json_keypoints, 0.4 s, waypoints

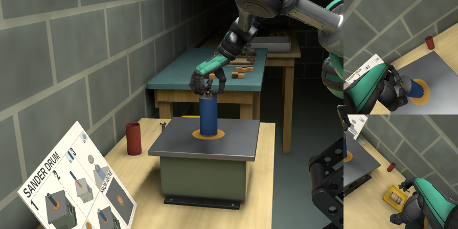R 407 -336 340, 0 -1 -100, 98 18 -1, 76, tips 15 1 125, 24 92 126, 6 92 125, -10 40 66, -22 39 59. L 454 12 287, -1 -1 -100, -98 -18 1, 11, tips 17 -28 106, 18 -66 107, 6 -43 74, -10 -40 66, -21 -39 59. Base. Camera 237 1272 633, 24 -92 -30, -97 -24 -4
{"right": {"points": [407.8, -334.8, 459.8, 360.2, -344.3, 340.1, 454.4, -327.5, 339.5], "thumb": [14.7, 1.4, 124.6], "index": [24.0, 91.9, 125.6], "middle": [6.1, 92.4, 125.1], "ring": [-9.7, 40.4, 65.6], "little": [-21.6, 38.8, 59.2]}, "left": {"points": [454.6, 12.4, 406.7, 438.5, 9.0, 286.8, 469.1, 14.5, 286.6], "thumb": [17.1, -28.4, 106.2], "index": [17.7, -65.8, 107.5], "middle": [6.3, -43.2, 73.9], "ring": [-9.8, -40.1, 65.9], "little": [-21.5, -38.7, 59.4]}, "base": [0.0, 0.0, 0.000]}

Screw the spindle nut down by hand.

{"right": {"points": [407.9, -334.6, 459.5, 360.2, -344.3, 339.8, 454.5, -327.4, 339.1], "thumb": [14.8, 0.8, 124.5], "index": [24.0, 92.0, 125.6], "middle": [6.1, 92.6, 125.1], "ring": [-9.8, 40.6, 64.8], "little": [-21.0, 38.8, 58.4]}, "left": {"points": [452.8, 9.7, 406.6, 444.3, -3.9, 286.7, 458.8, 24.2, 286.6], "index": [17.6, -65.5, 107.3], "middle": [6.3, -43.0, 73.9], "ring": [-9.8, -40.2, 65.1], "little": [-21.3, -38.7, 59.5]}, "base": [-0.1, 0.0, 0.000]}
